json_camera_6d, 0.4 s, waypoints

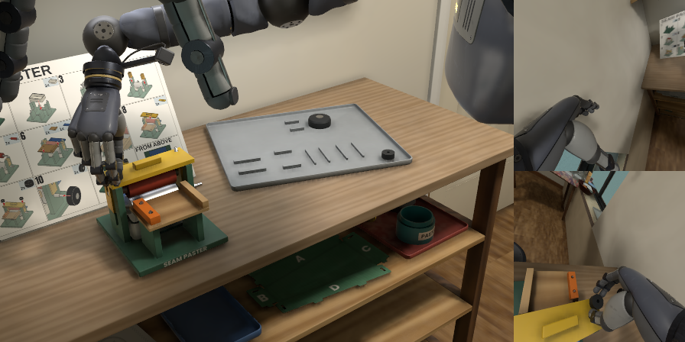R -236 1 984, 4 88 48, -9 48 -87, 29, tips 15 25 124, 24 68 125, 6 69 125, -10 40 66, -22 39 59. L -78 -44 302, 4 87 48, 99 2 -12, 96, tips 15 12 123, 21 -106 124, 4 -106 125, -13 -107 122, -28 -104 102. Base. Camera 619, -4 -87 -48
{"right": {"position": [-0.236, 0.001, 0.984], "rotation": [0.995, 0.005, -0.096, -0.087, 0.481, -0.872], "gripper": 0.029, "thumb": [0.015, 0.025, 0.124], "index": [0.024, 0.068, 0.125], "middle": [0.006, 0.069, 0.125], "ring": [-0.010, 0.040, 0.066], "little": [-0.022, 0.039, 0.059]}, "left": {"position": [-0.078, -0.044, 0.302], "rotation": [0.119, -0.485, 0.867, 0.992, 0.024, -0.122], "gripper": 0.096, "thumb": [0.015, 0.012, 0.123], "index": [0.021, -0.106, 0.124], "middle": [0.004, -0.106, 0.125], "ring": [-0.013, -0.107, 0.122], "little": [-0.028, -0.104, 0.102]}, "base": [0.000, 0.000, 0.000]}

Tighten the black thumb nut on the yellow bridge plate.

{"right": {"position": [-0.237, 0.001, 0.983], "rotation": [0.977, 0.066, -0.204, -0.210, 0.477, -0.853], "gripper": 0.007, "thumb": [0.015, 0.028, 0.125], "index": [0.024, 0.060, 0.126], "middle": [0.006, 0.062, 0.125], "ring": [-0.010, 0.040, 0.066], "little": [-0.021, 0.039, 0.059]}, "left": {"position": [-0.078, -0.044, 0.302], "rotation": [0.119, -0.484, 0.867, 0.992, 0.024, -0.122], "gripper": 0.096, "thumb": [0.015, 0.012, 0.123], "index": [0.021, -0.106, 0.124], "middle": [0.004, -0.106, 0.125], "ring": [-0.013, -0.107, 0.122], "little": [-0.028, -0.104, 0.102]}, "base": [0.000, 0.000, 0.000]}
